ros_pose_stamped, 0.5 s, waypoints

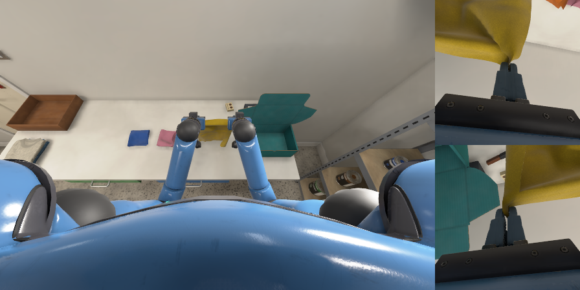R 530 -90 301, 75 1 -66, 0 100 1, 8. L 530 100 300, 75 -1 -66, 0 100 -1, 2. Base. Head 0 63. Camera 95 0 872, 45 0 -89, 0 -100 0
right_pose: {position: {x: 0.5298, y: -0.0905, z: 0.3010}, orientation: {x: 0.000, y: 0.911, z: 0.003, w: 0.412}}
right_gripper: {position: 0.0083}
left_pose: {position: {x: 0.5301, y: 0.0998, z: 0.2996}, orientation: {x: 0.000, y: 0.912, z: -0.004, w: 0.409}}
left_gripper: {position: 0.0021}
base: {forward: 0.0000, left: 0.0000, turn_left: 0.000}
head: {pan: 0.000, tilt: 1.098}

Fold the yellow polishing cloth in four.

right_pose: {position: {x: 0.4612, y: -0.0981, z: 0.2955}, orientation: {x: -0.002, y: 0.939, z: 0.001, w: 0.344}}
right_gripper: {position: 0.0044}
left_pose: {position: {x: 0.4607, y: 0.0929, z: 0.2958}, orientation: {x: 0.001, y: 0.939, z: 0.000, w: 0.344}}
left_gripper: {position: 0.0019}
base: {forward: -0.0002, left: -0.0002, turn_left: 0.000}
